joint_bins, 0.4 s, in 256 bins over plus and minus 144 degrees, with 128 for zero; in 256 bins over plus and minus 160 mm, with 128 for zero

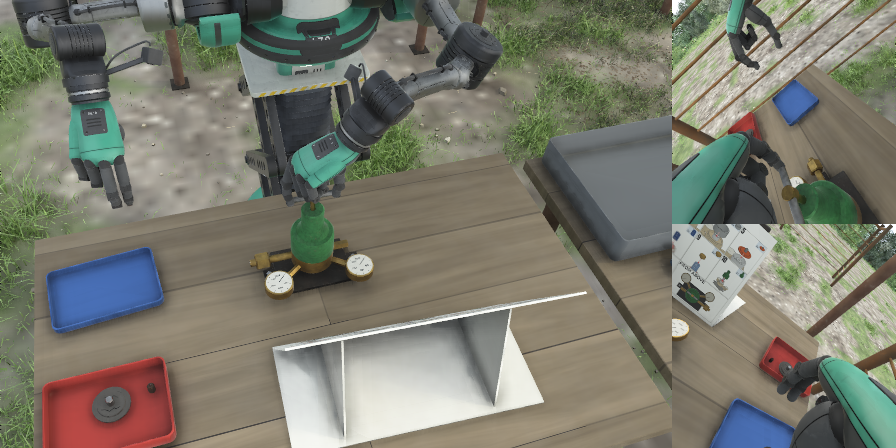R joints 136 95 -104 115 84 -78 20, 453 -422 233, 0 -1 -100, 100 -2 0, 56, tips 15 11 124, 24 82 125, 6 83 125, -10 40 66, -21 39 59. L joints 94 5 -65 64 96 -79 -33, 528 -125 204, 0 0 -100, 0 100 0, 42, tips 15 -8 124, 15 -86 126, 6 -45 63, -10 -43 56, -22 -42 51. Torso joints 226. Base. Camera 1217 -322 982, -61 21 -76, 29 96 4

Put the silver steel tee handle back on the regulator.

128 128 128 128 128 128 128 151 128 128 128 128 128 128 128 128 128 128 128 128 128 128 128 128 128 128 128 128 128 128 73 128 128 128 128 128 128 128 128 128 128 128 128 128 128 128 128 128 128 128
